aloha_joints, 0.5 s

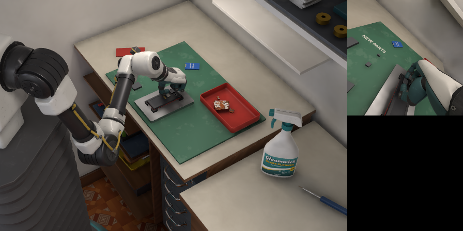R joints 4 15 107 -7 -81 38, 447 -360 923, -1 0 -100, 81 -58 -1, 9, tips 19 30 106, 18 63 108, 7 45 63, -10 43 56, -22 42 51. Torso joints 442. Base. Camera -760 -795 2172, 64 23 -73, 33 -94 -1
[0.077, 0.261, 1.862, -0.126, -1.422, 0.658, 0.10, 0.019, 0.030, 0.106, 0.018, 0.063, 0.108, 0.007, 0.045, 0.063, -0.010, 0.043, 0.056, -0.022, 0.042, 0.051, 0.442, 0.000, 0.000, 0.000]

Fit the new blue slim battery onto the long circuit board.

[0.089, 0.271, 1.893, -0.115, -1.463, 0.653, 0.08, 0.018, 0.030, 0.107, 0.017, 0.064, 0.108, 0.007, 0.043, 0.072, -0.010, 0.040, 0.064, -0.021, 0.041, 0.055, 0.442, 0.000, 0.000, 0.000]
